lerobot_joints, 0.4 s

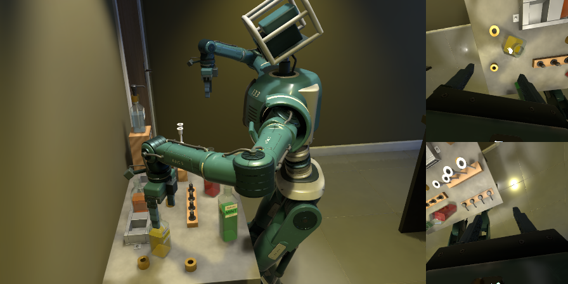R joints 106 79 -82 121 105 -108 44, 342 -344 334, 1 0 -100, 0 -100 0, 68. L joints 118 79 -122 115 93 -84 24, 380 378 206, 0 0 -100, -17 -99 0, 96. Torso joints 442. Base. Camera 120 1138 821, 13 -89 -45, -99 -12 -3
{"right_j1.pos": 106.2, "right_j2.pos": 78.9, "right_j3.pos": -82.0, "right_j4.pos": 120.8, "right_j5.pos": 105.3, "right_j6.pos": -108.3, "right_j7.pos": 44.4, "right_grip.pos": 62, "left_j1.pos": 118.2, "left_j2.pos": 79.2, "left_j3.pos": -121.8, "left_j4.pos": 114.9, "left_j5.pos": 93.2, "left_j6.pos": -84.1, "left_j7.pos": 24.4, "left_grip.pos": 87, "t1.pos": 441.9, "forward.pos": 0.0, "left.pos": 0.0, "turn_left.pos": 0.0}

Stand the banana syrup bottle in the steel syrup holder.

{"right_j1.pos": 106.3, "right_j2.pos": 78.8, "right_j3.pos": -82.0, "right_j4.pos": 121.0, "right_j5.pos": 105.4, "right_j6.pos": -108.4, "right_j7.pos": 44.8, "right_grip.pos": 62, "left_j1.pos": 118.3, "left_j2.pos": 79.5, "left_j3.pos": -121.8, "left_j4.pos": 115.0, "left_j5.pos": 93.0, "left_j6.pos": -84.1, "left_j7.pos": 24.2, "left_grip.pos": 87, "t1.pos": 441.9, "forward.pos": 7.1, "left.pos": -11.3, "turn_left.pos": -6.3}
